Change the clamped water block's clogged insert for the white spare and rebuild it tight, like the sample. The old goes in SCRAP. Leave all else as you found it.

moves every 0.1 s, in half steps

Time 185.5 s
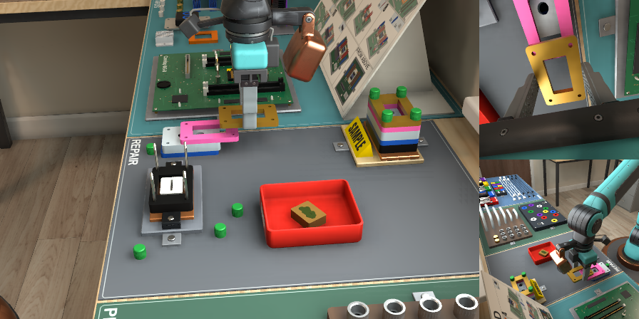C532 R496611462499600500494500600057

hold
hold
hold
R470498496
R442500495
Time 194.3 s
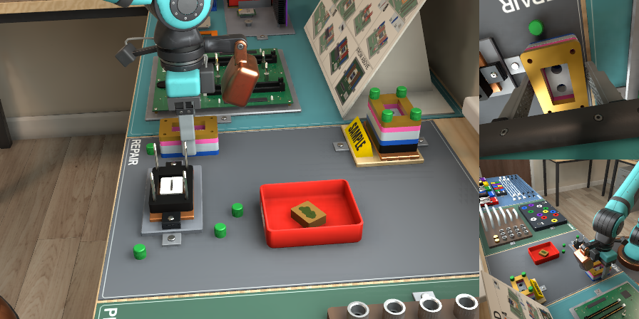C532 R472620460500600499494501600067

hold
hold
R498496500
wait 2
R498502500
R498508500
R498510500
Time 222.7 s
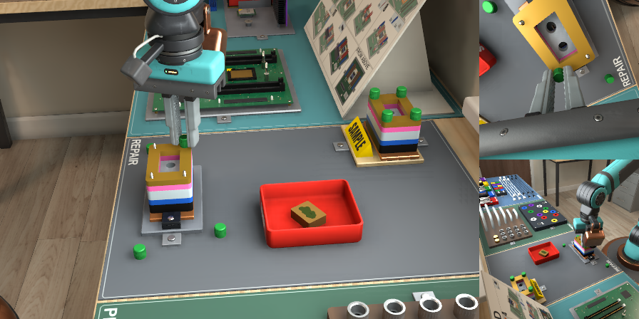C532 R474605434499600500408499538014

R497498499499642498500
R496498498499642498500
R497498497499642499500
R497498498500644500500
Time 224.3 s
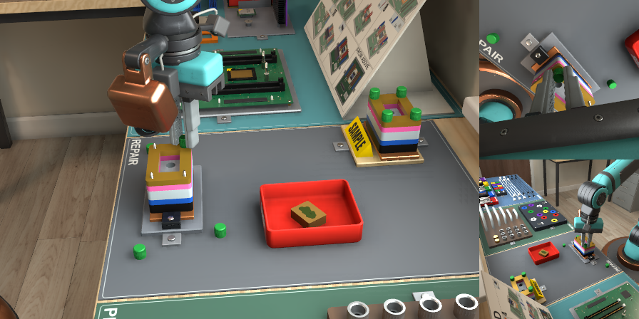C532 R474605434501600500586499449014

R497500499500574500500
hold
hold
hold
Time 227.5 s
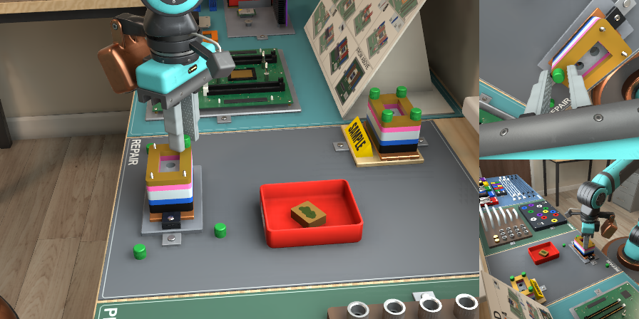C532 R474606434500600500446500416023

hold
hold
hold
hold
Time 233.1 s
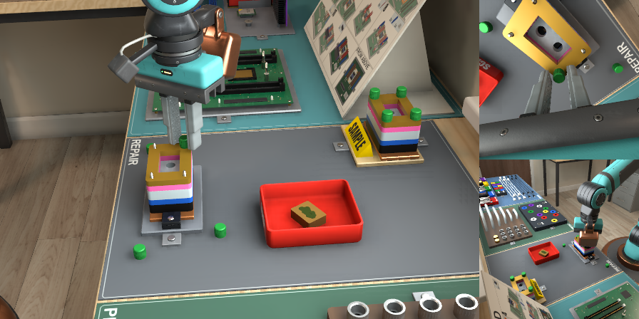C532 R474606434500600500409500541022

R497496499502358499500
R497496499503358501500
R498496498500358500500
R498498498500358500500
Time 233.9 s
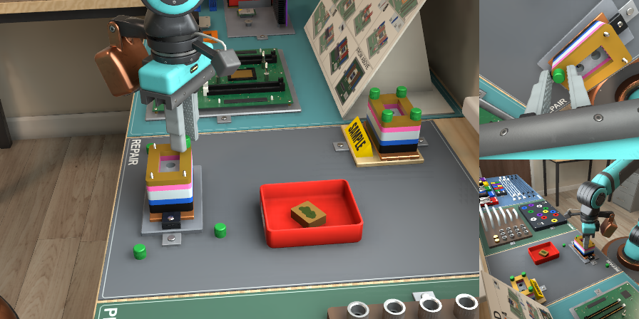C532 R474606434500600500463500407022

hold
hold
hold
R498496499500498500500
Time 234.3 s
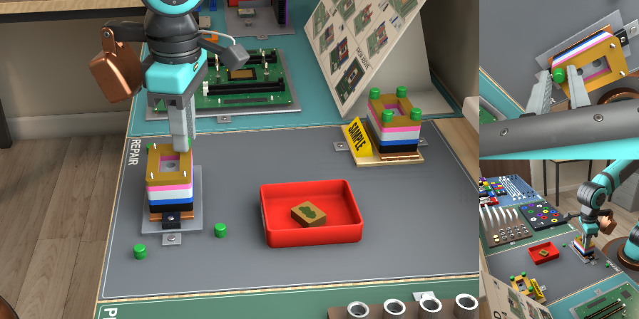C532 R474606434500600500476500403022

hold
hold
hold
R498498499500546500478
R498498499500592500500
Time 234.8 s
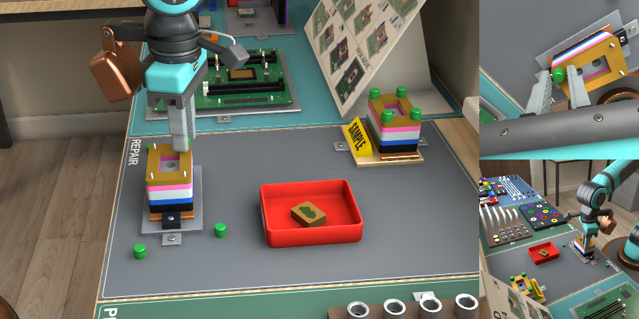C532 R474606434500600500472500404022

R498498501500626500500
R497498499500638500500
R499498498500642500500
R499498499500642500500
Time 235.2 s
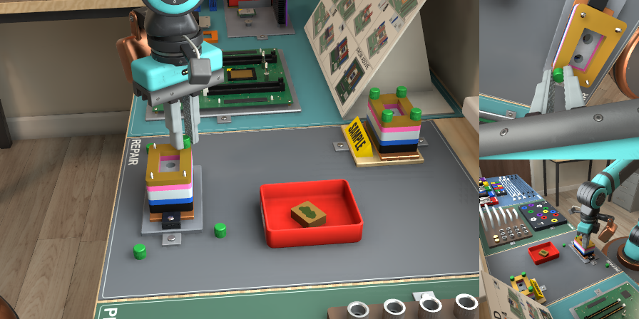C532 R474606434499600500414500449014

R498498499500642500500
R499498497500642500500
R498498498500642500500
R498498498500642500500
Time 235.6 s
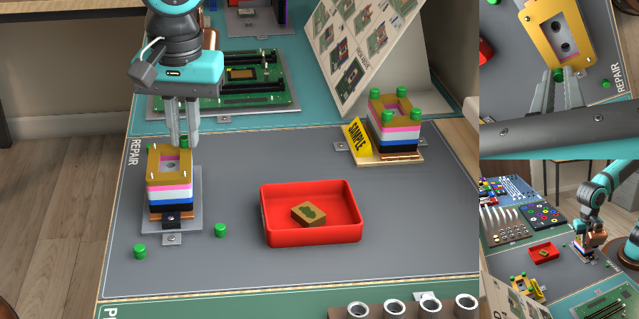C532 R474606434499600501404499528014

R498498499500642500500
R496498497500642500500
R496498498500642500500
R497498497500642500500
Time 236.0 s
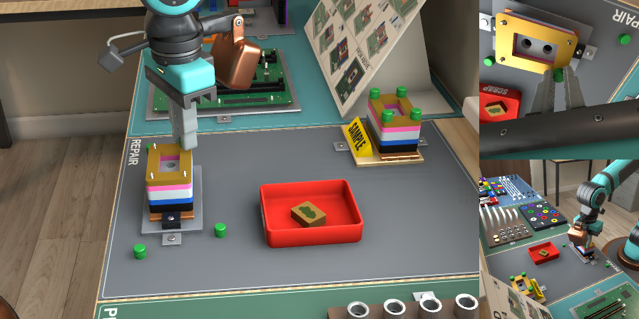C532 R474606434500600501455499589014

R496498498497642501500
R496498499498642501500
R496498498498642500500
R498498498500642500500
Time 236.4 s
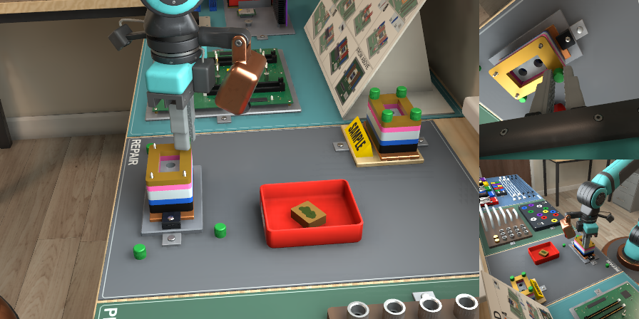C532 R474606434500600500524500597014

R497498499500642500500
R497498499500636500500
R499498499500612500500
R498498499500582500500
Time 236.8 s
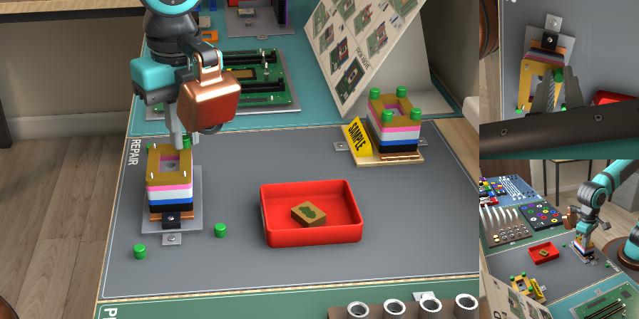C532 R474606434501600500590499544014

R498498499500486500500
hold
hold
hold
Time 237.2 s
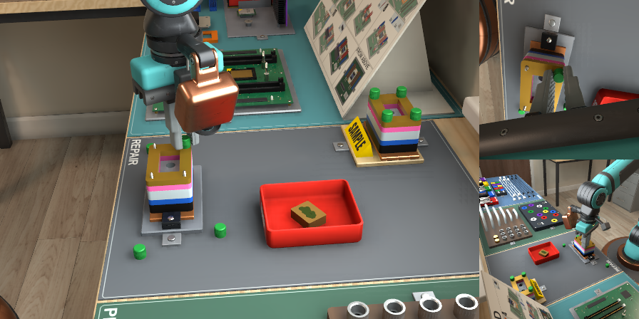C532 R474606434500600500588500548013

hold
R498498499500542500500
R498498499500584500500
R498498499500620500500
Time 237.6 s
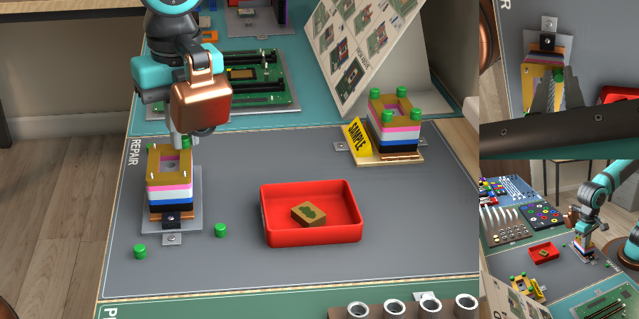C532 R474606434500600500592500539014

R498498499500624500500
R498498500500590500500
R498498500500550500500
hold
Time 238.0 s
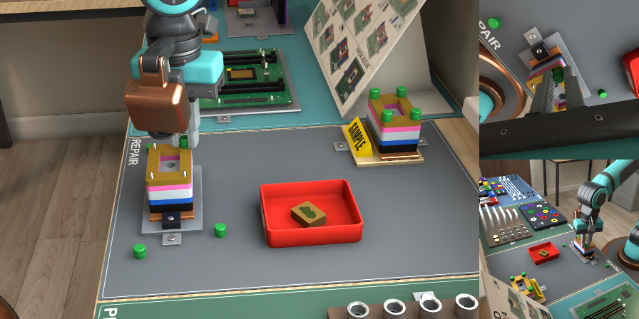C532 R474606434500600500598500479014

hold
hold
hold
R498498499499500498513
hold
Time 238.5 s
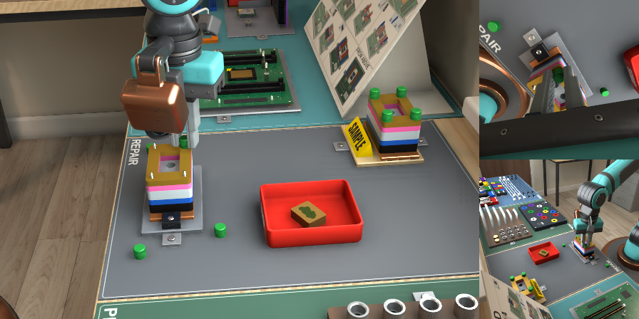C532 R474606434500600500597500475017

hold
hold
hold
hold
R498476499500474500500
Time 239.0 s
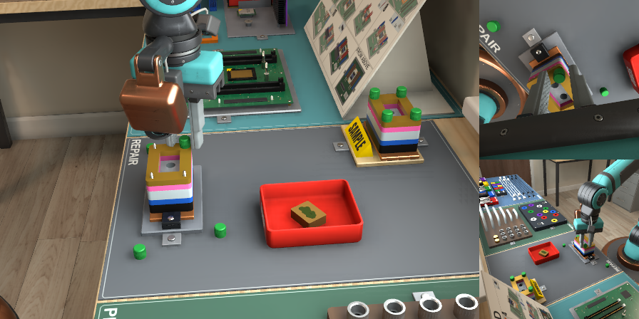C532 R474606434501600499597499475027

R496458491500446500500
R482458451500418500500
R467472406500402500500
R456486377500392500500
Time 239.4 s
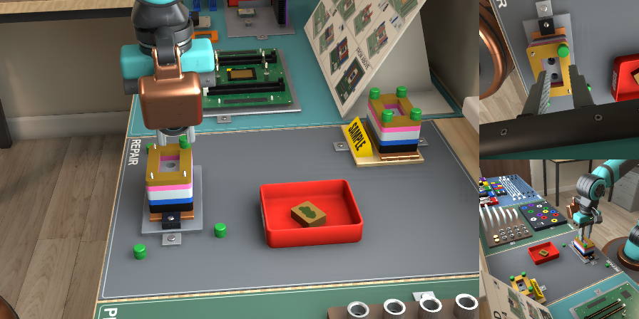C532 R472601427501600500599499513027

R454494371500388500500
R456500374500386500500
R457504377500384500500
R461528396500384500500
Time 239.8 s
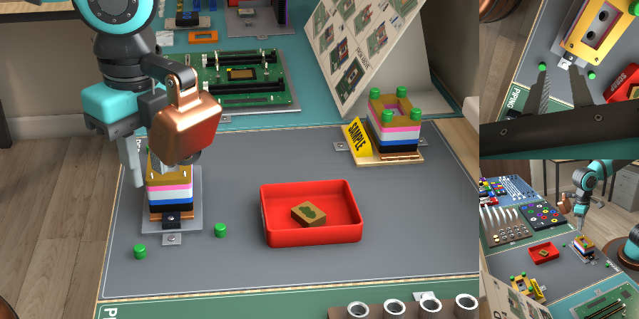C532 R464601404500600501565499576027

R471560424499384499500
R481580457497396500500
R492580479497414499500
R496556493498442501500
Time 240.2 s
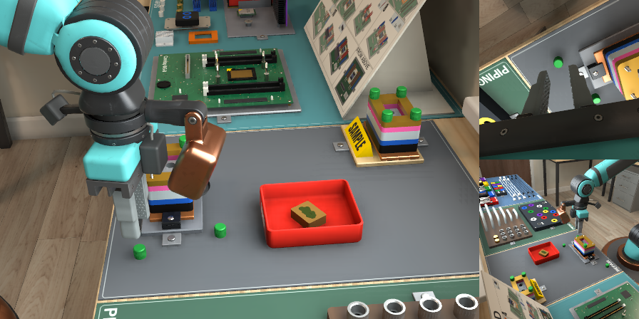C532 R461613397500600501513499599027

R498530498
R498510500500488500500
hold
hold
hold
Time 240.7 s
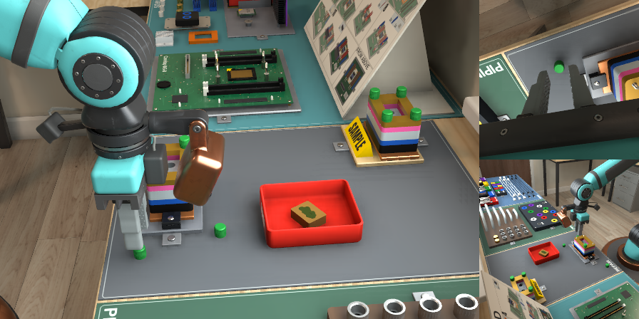C532 R461615396500600501504499600027

R498516500
R498532500
R498540500
R498532500
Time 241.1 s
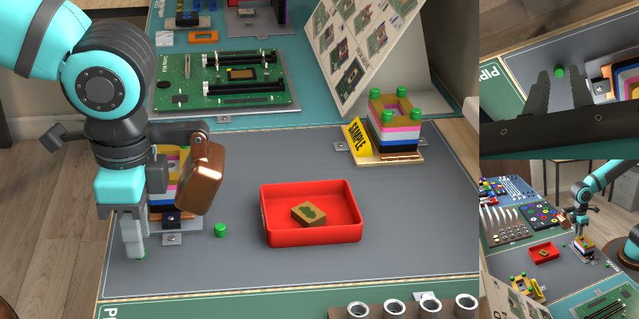C532 R461620396500600501504499600027

R498518500
hold
hold
hold
R498498500500500500473
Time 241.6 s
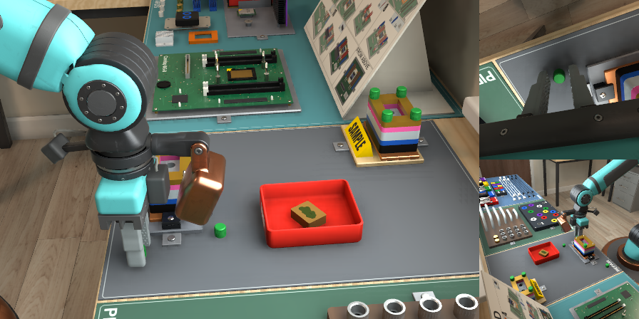C532 R461622396500600501504499600027

hold
hold
hold
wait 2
R498470500500492498500
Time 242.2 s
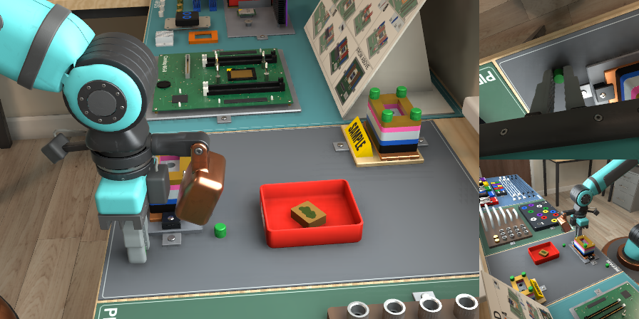C532 R461622397500600501504499600014

R500444500500478498500
R498428500500440500500
R498432500500402500500
R498438500500376500500
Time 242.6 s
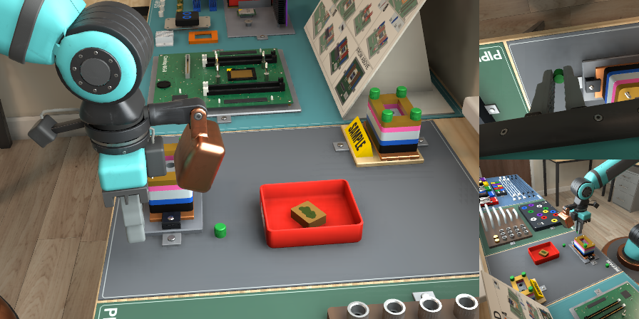C532 R461613397500600500476500597014

R498442500500364500500
R500444509500360500500
R503450520502356501500
R506462536501354501500
